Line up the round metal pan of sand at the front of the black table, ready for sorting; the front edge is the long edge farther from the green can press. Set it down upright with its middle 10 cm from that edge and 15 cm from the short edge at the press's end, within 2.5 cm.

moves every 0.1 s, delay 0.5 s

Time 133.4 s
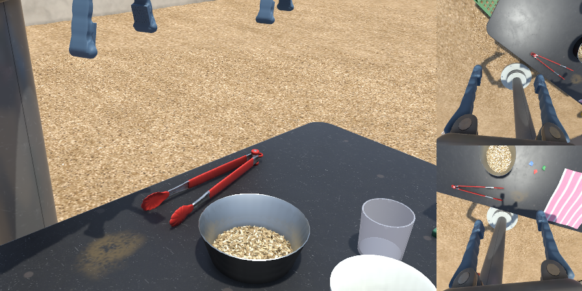C527 R469541399500600500463500407124e412493340 L528549486500600500463500407124e496503561

hold
R503502497
R507504492502501499490
R515511484504502498500
R522518475506504497477
R528527467507505496500
R532535462508506495475
R533541460509506494500
R533545459509506493475
R532548461510506493500
R530551463510507493484
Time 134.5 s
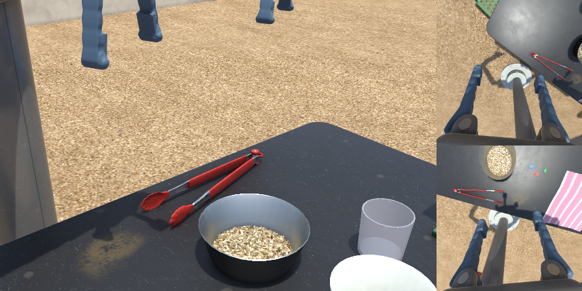C527 R473544395501600504461504408098e410495339 L528549486500600500463500407124e496503561

R529554466510507494500
R528556470509507494500
R527556476508506494500
R523555482507505494500
R519547490505504495500
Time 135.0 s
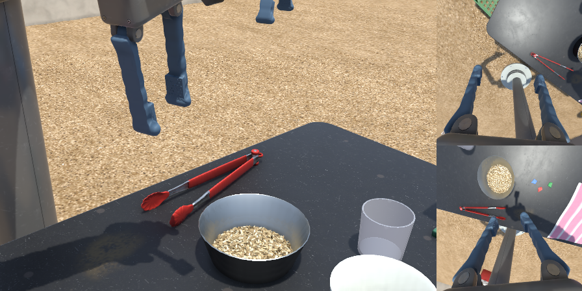C527 R486560379509598516454519413053e404503338 L528549486500600500463500407124e496503561

R513537496
R508524501
hold
hold
hold
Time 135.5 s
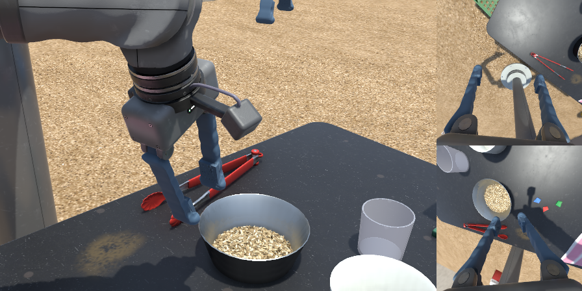C527 R498582368517594528449533421042e404514339 L528549486500600500463500407124e496503561

hold
hold
R502505502
R504510504
R506520507
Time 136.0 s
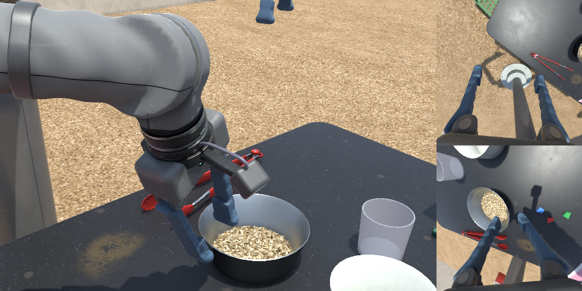C527 R501592367520593530448536423042e406519341 L528549486500600500463500407124e496503561

R507526509
R507529509
R507528509
R506522507
R504517506
R503510503
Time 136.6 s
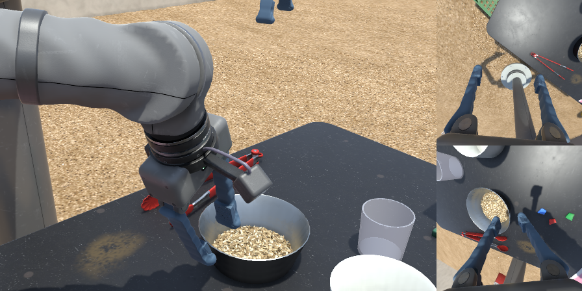C527 R502595368520593530448537423042e407520342 L528549486500600500463500407124e496503561

hold
R501502501501500500500
R500500501501500500460
R500500501500500500460
R500500500500500500460
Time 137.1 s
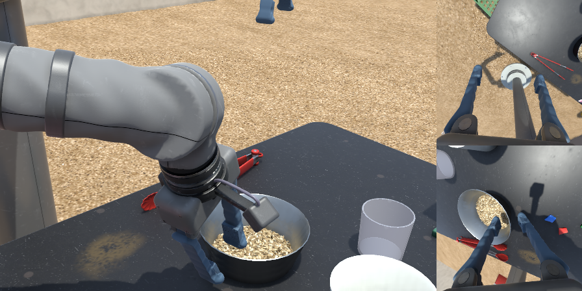C527 R505605372520593530448536423042e410525345 L528549486500600500463500407124e496503561

hold
hold
R500500500500500500469
hold
hold
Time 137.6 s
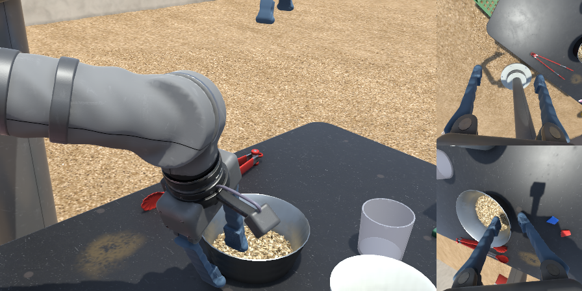C527 R505606372520593531448537423042e411526345 L528549486500600500463500407124e496503561

R500499500
R500494500
R500488500
R500479500
R500473500
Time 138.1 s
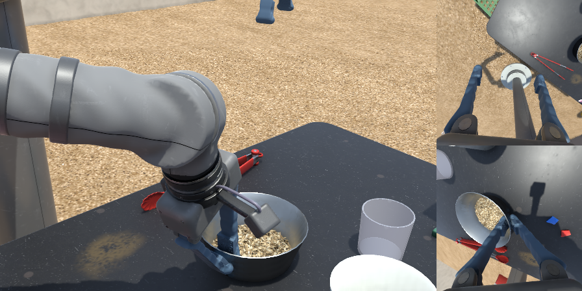C527 R505607372520593531448537423002e411526345 L528549486500600500463500407124e496503561

R500472500
R500477500
R500485500
hold
hold
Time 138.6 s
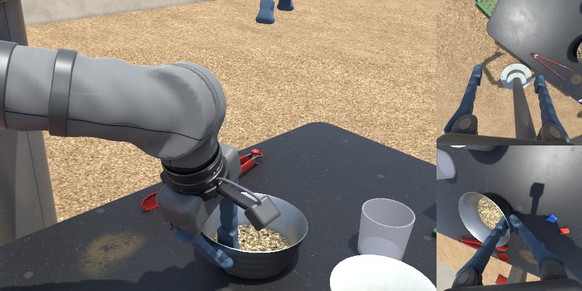C527 R505604372520593530448536423002e411524345 L528549486500600500463500407124e496503561

hold
hold
R504499505
R509498511501499499500
R517497521502498499500
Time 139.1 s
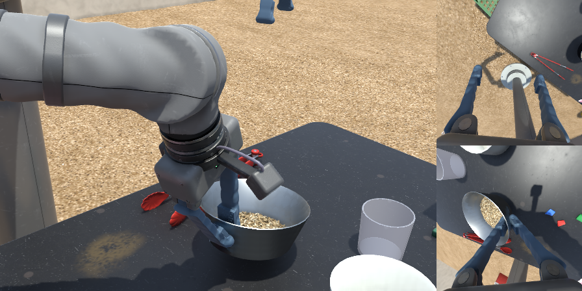C527 R505595372520593530448536423002e410521343 L528549486500600500463500407124e496503561

R524497531503497499500
R531497541503497499500
R535497550503496498500
R537497556504496498500
R537497559504496497500
R536498561504496498500e539512531
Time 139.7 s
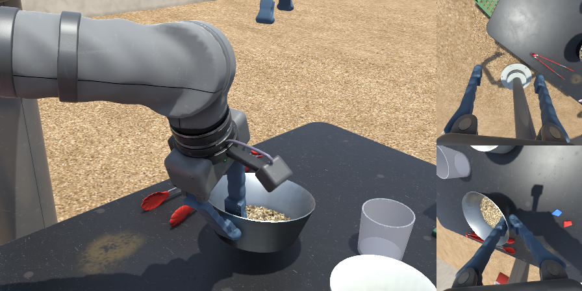C527 R508595376520593532449538423002e412521344 L528549486500600500463500407124e496503561

R535498562504495498500
R535498562504495498500
R534499563504495497500
R532500563504496497500
R530502564504496497500
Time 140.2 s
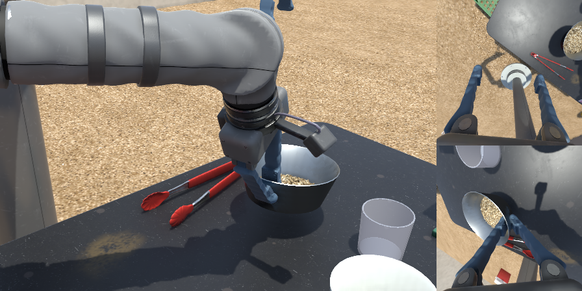C527 R522594398520591537454542422002e427524353 L528549486500600500463500407124e496503561

R528505564504496498500
R526509564
R521514558502498499500
R516520550
R510524535
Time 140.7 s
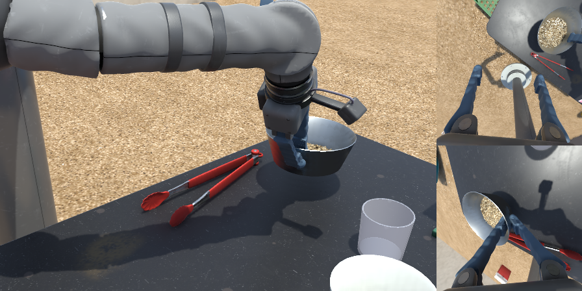C527 R535594424519588543461547421002e442528369 L528549486500600500463500407124e496503561

R505525523501500499500
R502522511
R501516505
R501509501
R500504501
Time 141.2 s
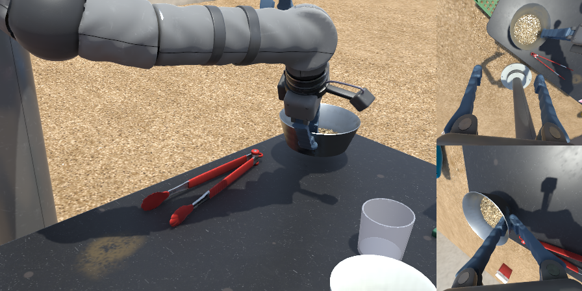C527 R544599448518586547464550421002e454530387 L528549486500600500463500407124e496503561

hold
hold
hold
R500500499500500500536
hold
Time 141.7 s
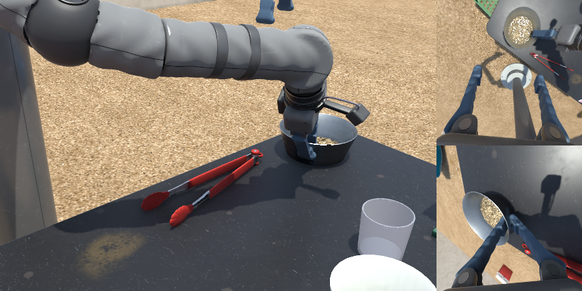C527 R545606452519586547464551422002e455534394 L528549486500600500463500407124e496503561

hold
hold
hold
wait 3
R499498499
R498493497e498501496
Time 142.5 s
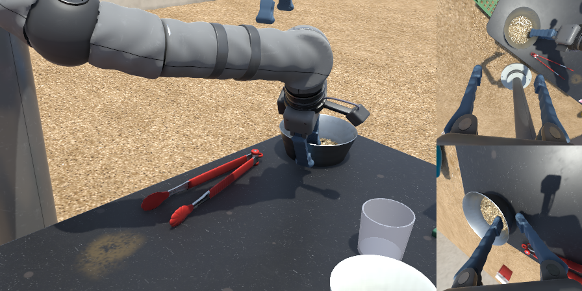C527 R545607452519586547464551422041e455534394 L528549486500600500463500407124e496503561

R497485493
R495475489
R495464486500500500532
R494454485
R494450488500500501540
R495451491500499501540
R497459494500499501540
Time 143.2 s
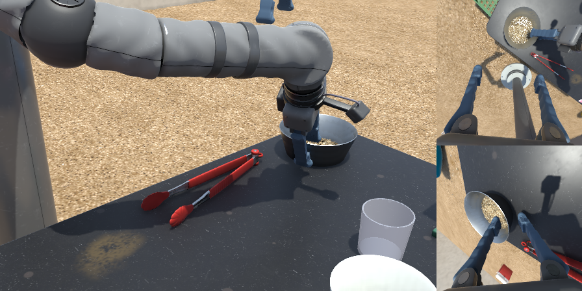C527 R544604451519586547464551422042e454534393 L528549486500600500463500407124e496503561

R499469497500499500540
R500480499500500500525
hold
hold
hold
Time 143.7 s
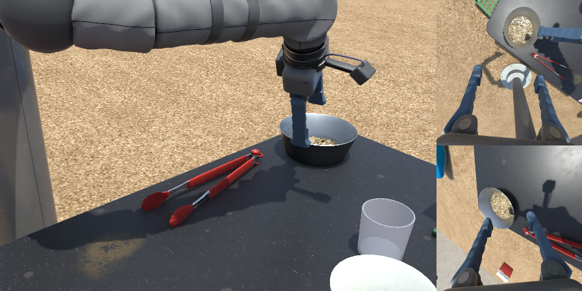C527 R542586446519586547464551422088e453527383 L528549486500600500463500407124e496503561

R500500500
hold
hold
hold
hold
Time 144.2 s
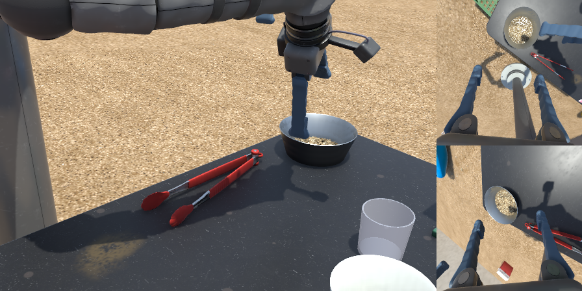C527 R542579445519586547464550421124e453522381 L528549486500600500463500407124e496503561

hold
hold
hold
hold
hold
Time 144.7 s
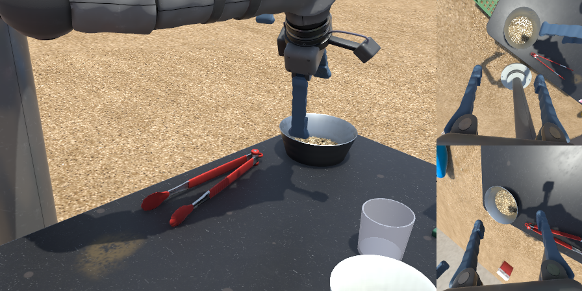C527 R542579445519586547464550421124e453522381 L528549486500600500463500407124e496503561

hold
hold
hold
hold
hold
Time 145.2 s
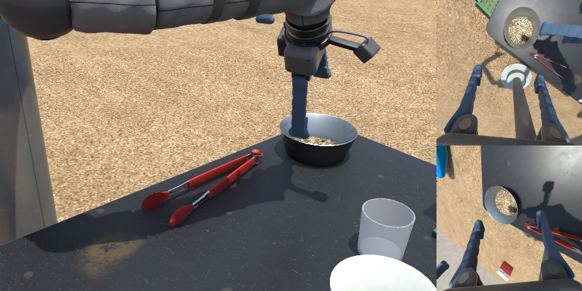C527 R542579445519586547464550421124e453522381 L528549486500600500463500407124e496503561

done
